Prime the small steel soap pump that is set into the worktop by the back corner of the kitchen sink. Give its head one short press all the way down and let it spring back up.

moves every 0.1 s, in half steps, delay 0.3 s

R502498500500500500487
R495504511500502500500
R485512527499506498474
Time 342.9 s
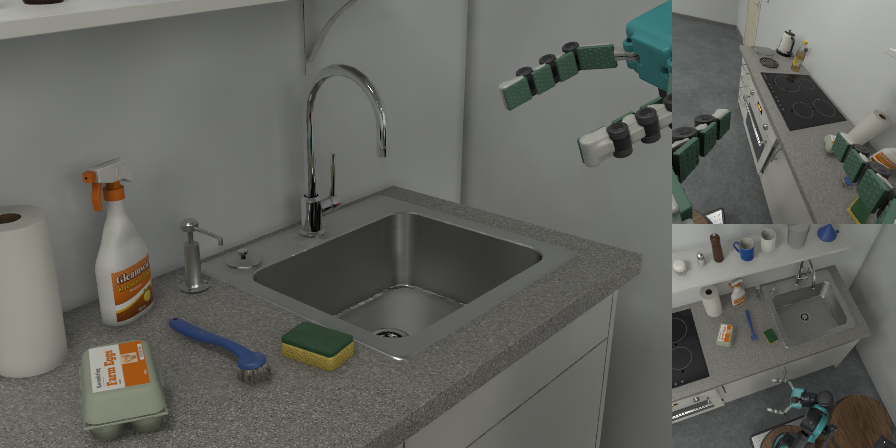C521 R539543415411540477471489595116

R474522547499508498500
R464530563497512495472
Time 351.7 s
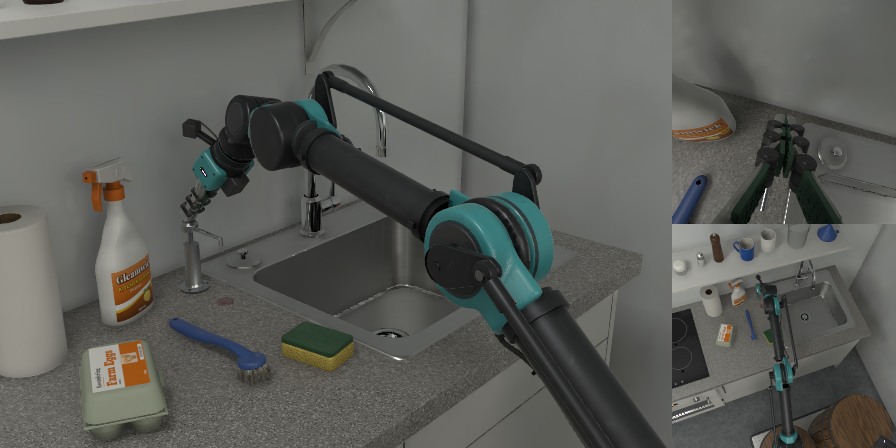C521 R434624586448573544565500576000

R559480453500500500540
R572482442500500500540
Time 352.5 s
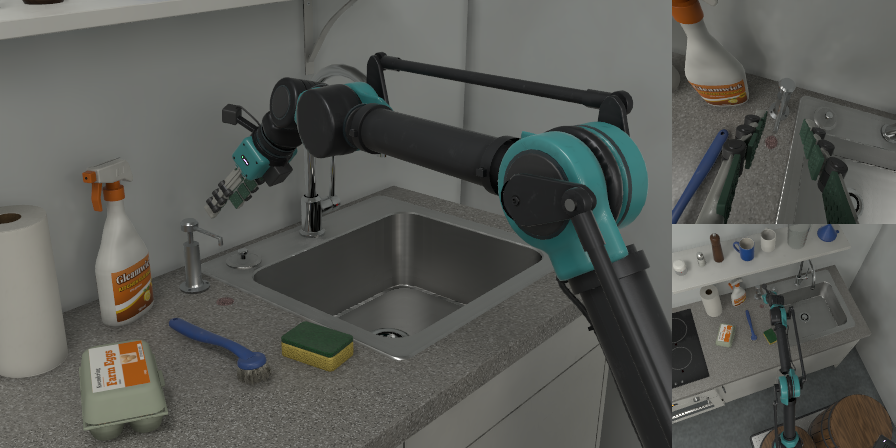C521 R455614569448573544565500576051

R536488472
R523492481
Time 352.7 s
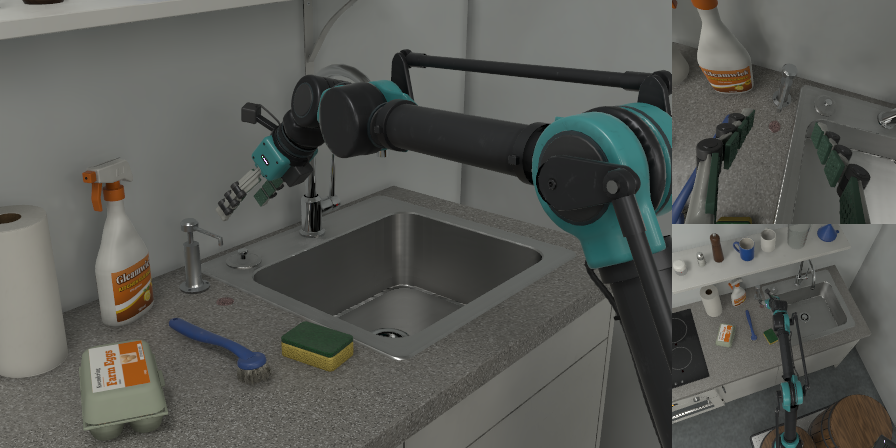C521 R462612562447573544565500576080

R513494491
hold
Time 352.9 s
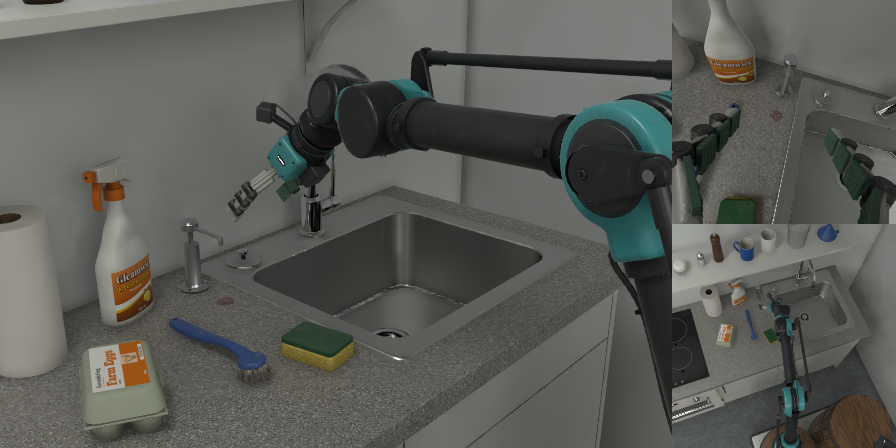C521 R468611557448573545565499576107

R502496499
hold
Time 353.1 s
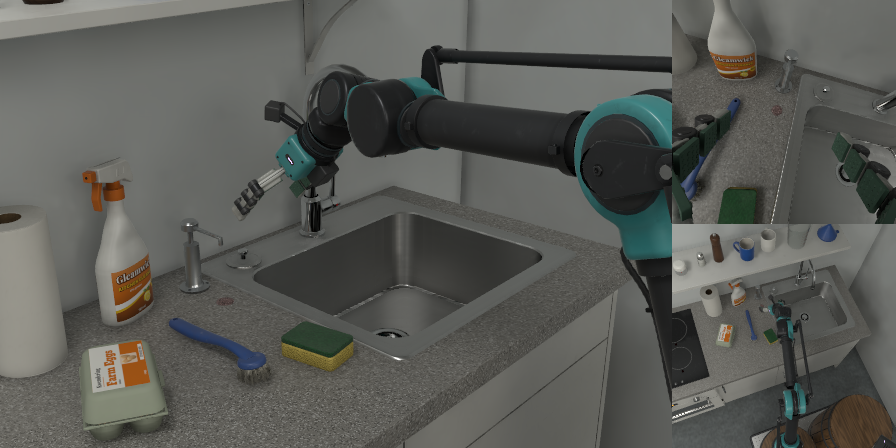C521 R470610555448573545565500576116

hold
hold
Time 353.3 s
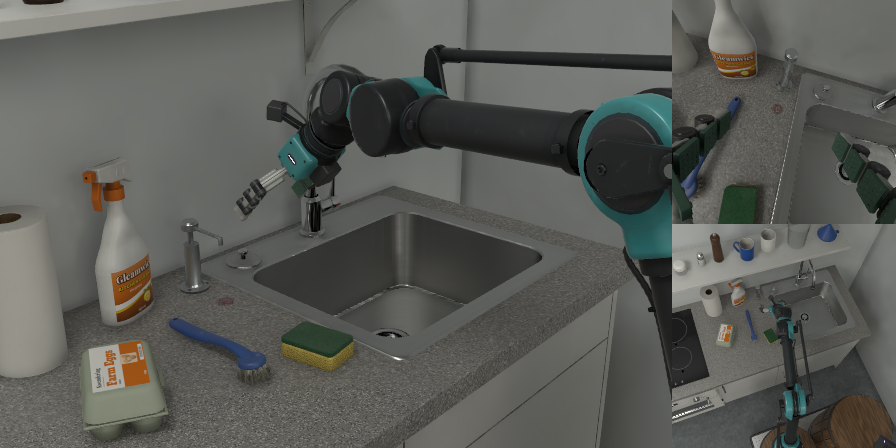C521 R471610555448573544565500576116

hold
hold
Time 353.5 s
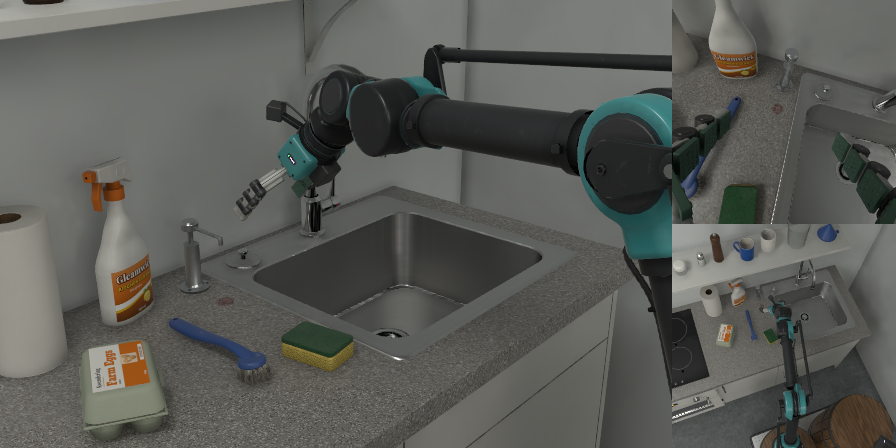C521 R471610555448573544565500576116

hold
hold
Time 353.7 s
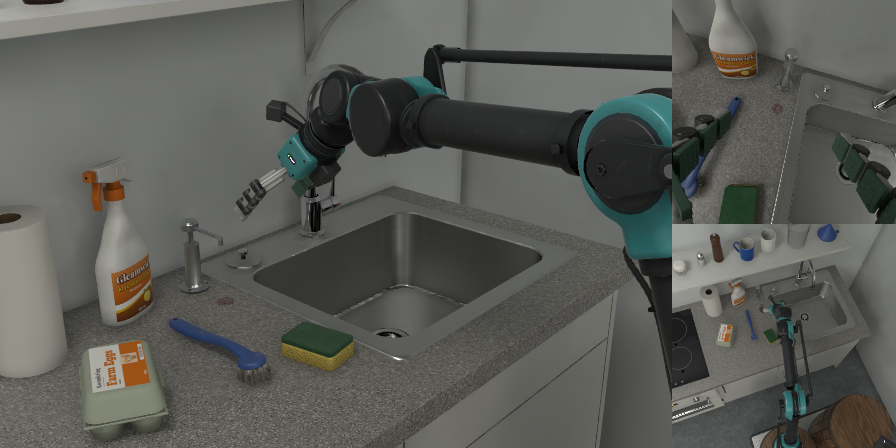C521 R471610555448573544565500576116

hold
hold
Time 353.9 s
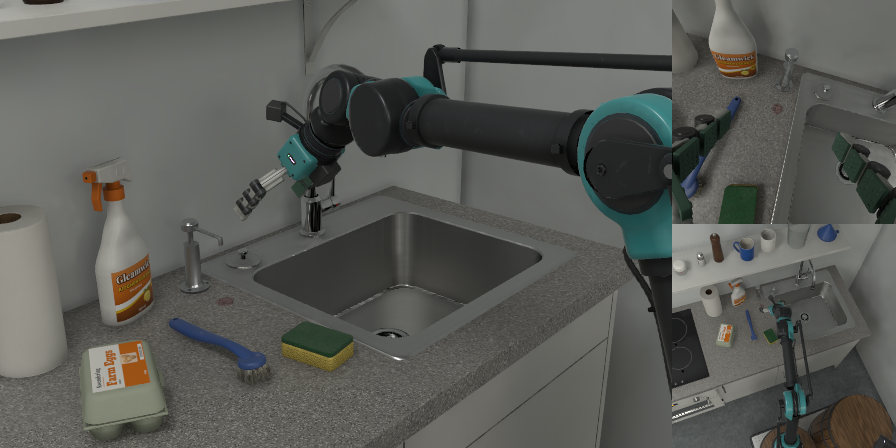C521 R471610555448573544565500576116

hold
hold
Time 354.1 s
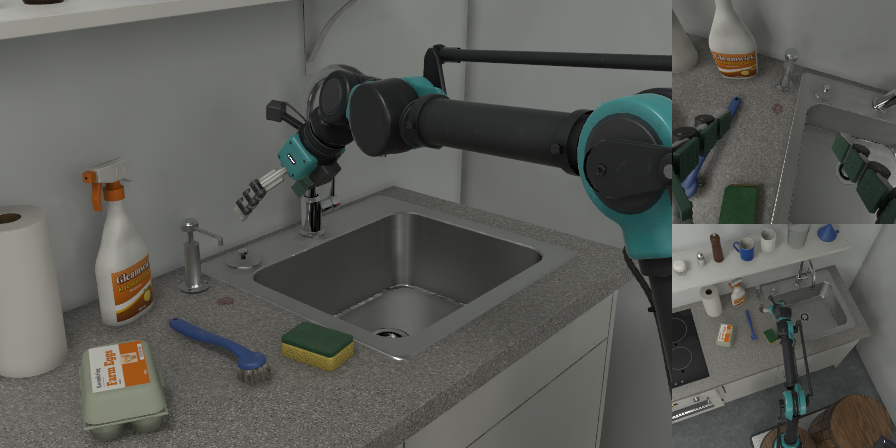C521 R471610555448573544565500576116

hold
hold
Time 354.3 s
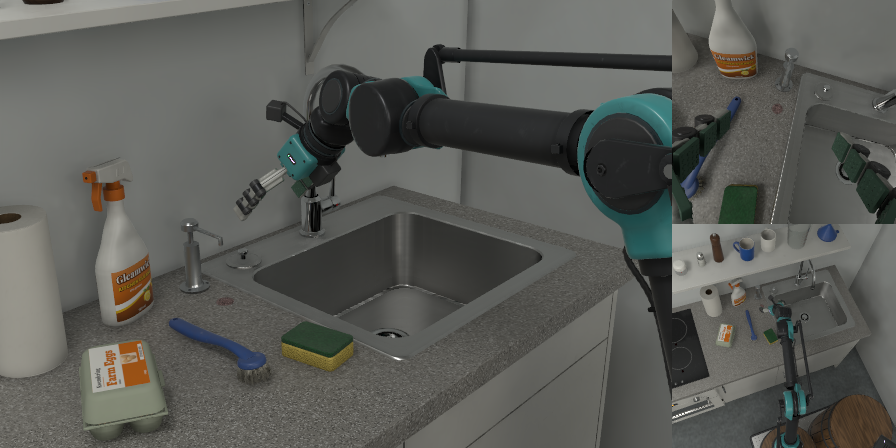C521 R471610555448573544565500576116

hold
hold
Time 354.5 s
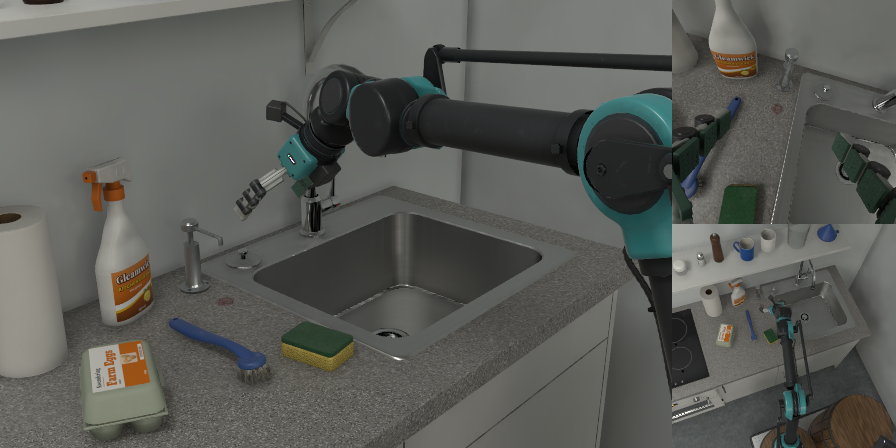C521 R471610555448573544565500576116

hold
hold
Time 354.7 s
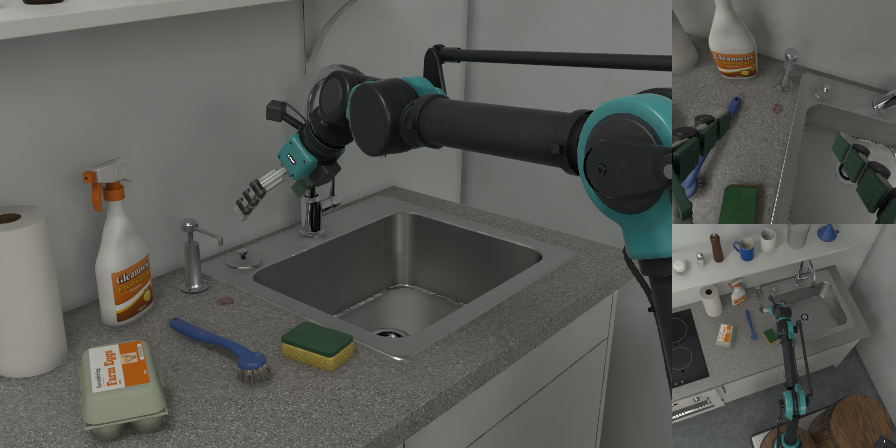C521 R471610555448573544565500576116

done
